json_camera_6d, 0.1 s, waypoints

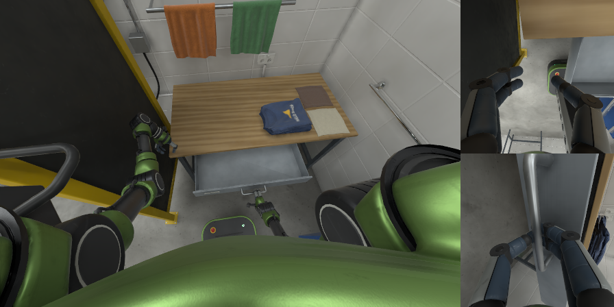R 170 256 1032, -11 -46 88, -7 -88 -46, 0, tips 0 -2 142, 12 -1 144, -12 0 143. L -374 -16 925, -6 57 82, 100 4 5, 45, tips 0 32 146, 12 -31 147, -12 -31 146. Base. Head -8 62. Camera 1749, 0 -47 -88
{"right": {"position": [0.170, 0.256, 1.032], "rotation": [-0.992, 0.109, -0.063, -0.068, -0.883, -0.465], "gripper": 0.000, "thumb": [0.000, -0.002, 0.142], "index": [0.012, -0.001, 0.144], "middle": [-0.012, 0.000, 0.143]}, "left": {"position": [-0.374, -0.016, 0.925], "rotation": [0.004, -0.818, 0.576, 0.998, 0.037, 0.046], "gripper": 0.045, "thumb": [0.000, 0.032, 0.146], "index": [0.012, -0.031, 0.147], "middle": [-0.012, -0.031, 0.146]}, "base": [0.000, 0.000, 0.000], "head": [-0.138, 1.083]}

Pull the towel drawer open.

{"right": {"position": [0.172, 0.264, 1.027], "rotation": [-0.992, 0.110, -0.063, -0.067, -0.876, -0.478], "gripper": 0.000, "thumb": [0.000, 0.021, 0.126], "index": [0.012, -0.019, 0.132], "middle": [-0.012, -0.015, 0.134]}, "left": {"position": [-0.374, -0.016, 0.925], "rotation": [0.005, -0.813, 0.582, 0.998, 0.039, 0.046], "gripper": 0.044, "thumb": [0.000, 0.031, 0.146], "index": [0.012, -0.031, 0.147], "middle": [-0.012, -0.030, 0.146]}, "base": [0.000, 0.000, 0.001], "head": [-0.138, 1.082]}
